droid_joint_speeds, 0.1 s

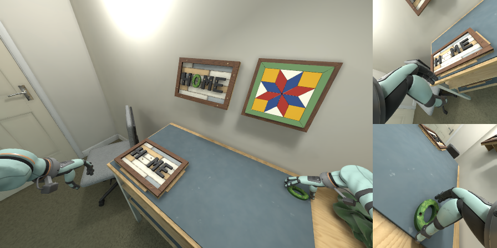R joints 28 57 -4 48 119 -92 -55, 469 -535 29, 0 0 -100, 62 78 0, 81, tips 12 -11 103, 18 89 104, 3 90 105. L joints 86 110 -96 129 81 -42 52, 412 369 208, 0 1 -100, -98 18 0, 41, tips 13 -12 105, 18 -66 105, 3 -66 106. Torso joints 273. Base. Head 0 27. Camera 134 -1 622, 84 0 -54, 0 -100 0

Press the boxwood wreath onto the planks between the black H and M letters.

[0.02, -0.02, 0.00, -0.06, -0.02, 0.01, -0.05, 0.00, 0.000, 0.000, 0.000, 0.000, 0.000, 0.000, 0.000, 0.000, 0.000, 0.00, 0.00, 0.00, 0.00, 0.00, 0.00, 0.00, 0.48, 0.000, 0.000, 0.000, 0.000, 0.000, 0.000, 0.000, 0.000, 0.000, 0.000, 0.000, 0.000, 0.00, 0.00, 0.00]
